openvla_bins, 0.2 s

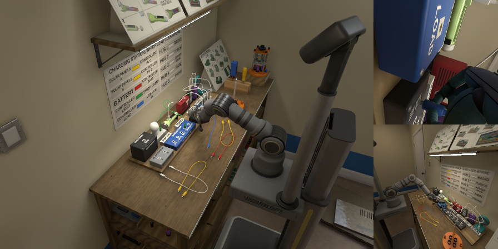R 60 -66 1660, 36 -4 93, -89 -32 33, 1, tips 14 29 90, 16 47 92, 5 38 52. Base. Camera 1002, 0 -80 -60

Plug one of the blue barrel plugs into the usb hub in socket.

129 130 128 128 128 128 0 128 128 128 128 128 128 128 128 128 128 128 128
